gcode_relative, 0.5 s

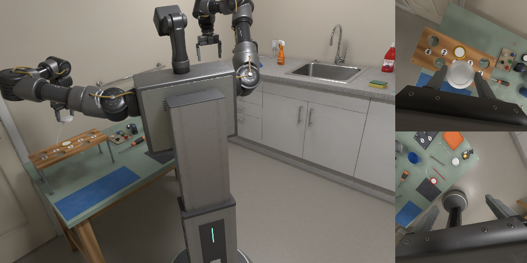R 563 -265 515, 0 0 -100, 0 -100 0, 110. L 486 549 353, 30 25 -92, 64 -77 0, 63. Base. Camera -913 179 870, 86 -19 -47, -27 -96 -10

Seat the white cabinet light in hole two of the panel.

T2 G91 G1 X-6.0 Y6.7 Z-46.6 A-0.4 B0.3 C0.5 S52.5
M100 (base) 0.1 0.0 0.1
